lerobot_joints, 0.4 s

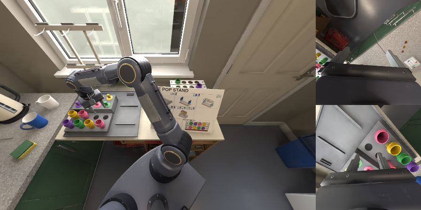R joints -17 47 7 71 -25 72 32, 551 -58 152, 0 0 -100, 0 100 0, 52. L joints 28 1 2 81 -18 89 -28, 343 465 322, 0 0 -100, 0 100 0, 110. Torso joints 581. Base. Head -45 53. Camera 26 -51 687, 43 -43 -79, -70 -71 0
{"right_j1.pos": -16.5, "right_j2.pos": 47.0, "right_j3.pos": 7.2, "right_j4.pos": 70.8, "right_j5.pos": -25.3, "right_j6.pos": 72.1, "right_j7.pos": 31.5, "right_grip.pos": 48, "left_j1.pos": 28.1, "left_j2.pos": 0.8, "left_j3.pos": 1.8, "left_j4.pos": 80.7, "left_j5.pos": -18.0, "left_j6.pos": 89.4, "left_j7.pos": -27.5, "left_grip.pos": 100, "t1.pos": 581.4, "forward.pos": 0.0, "left.pos": 0.0, "turn_left.pos": 0.0, "pan.pos": -44.7, "tilt.pos": 52.6}

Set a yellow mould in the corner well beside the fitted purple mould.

{"right_j1.pos": -24.6, "right_j2.pos": 55.6, "right_j3.pos": 7.4, "right_j4.pos": 60.3, "right_j5.pos": -24.3, "right_j6.pos": 75.9, "right_j7.pos": 37.5, "right_grip.pos": 48, "left_j1.pos": 28.1, "left_j2.pos": 0.7, "left_j3.pos": 1.8, "left_j4.pos": 80.7, "left_j5.pos": -17.9, "left_j6.pos": 89.4, "left_j7.pos": -27.5, "left_grip.pos": 100, "t1.pos": 581.4, "forward.pos": 0.0, "left.pos": 0.0, "turn_left.pos": 0.0, "pan.pos": -44.6, "tilt.pos": 52.6}
